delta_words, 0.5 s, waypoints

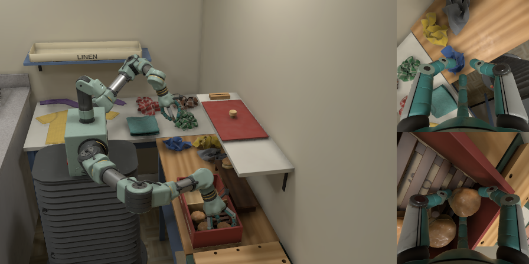R 147 1107 1201, 40 91 -14, 26 -25 -93, 56, tips 0 -32 147, 35 20 146, -30 17 146. L -87 925 1807, 37 93 4, 12 0 -99, 32, tips 0 24 146, 21 -12 146, -20 -12 146. Base. Camera 1156, 2 49 87, 100 -4 0

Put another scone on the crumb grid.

R down 1 tipaway 0 open 13t500490500i504502500m495503500 L right 0 tipaway 0 open 1t500500500i500500500m500500500 B500500500
